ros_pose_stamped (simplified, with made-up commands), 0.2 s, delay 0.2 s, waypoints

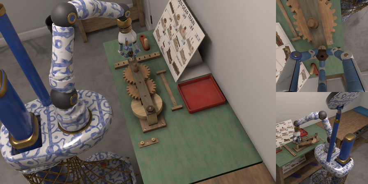R 396 266 994, 1 -1 -100, -71 71 -1, 24, tips 0 -20 145, 17 10 145, -17 10 145. Base. Camera 268 -951 2092, 7 66 -75, 96 -25 -13
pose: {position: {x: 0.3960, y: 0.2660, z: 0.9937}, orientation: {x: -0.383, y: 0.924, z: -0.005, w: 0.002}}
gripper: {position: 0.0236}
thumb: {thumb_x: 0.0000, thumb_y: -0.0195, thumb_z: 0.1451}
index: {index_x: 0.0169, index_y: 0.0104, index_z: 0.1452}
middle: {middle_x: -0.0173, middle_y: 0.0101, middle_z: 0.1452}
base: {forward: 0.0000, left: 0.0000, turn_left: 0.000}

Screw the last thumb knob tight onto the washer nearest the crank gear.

pose: {position: {x: 0.3960, y: 0.2660, z: 0.9837}, orientation: {x: -0.382, y: 0.924, z: -0.005, w: 0.002}}
gripper: {position: 0.0089}
thumb: {thumb_x: 0.0000, thumb_y: 0.0030, thumb_z: 0.1322}
index: {index_x: -0.0120, index_y: -0.0073, index_z: 0.1242}
middle: {middle_x: 0.0118, middle_y: -0.0073, middle_z: 0.1243}
base: {forward: 0.0001, left: -0.0003, turn_left: 0.001}
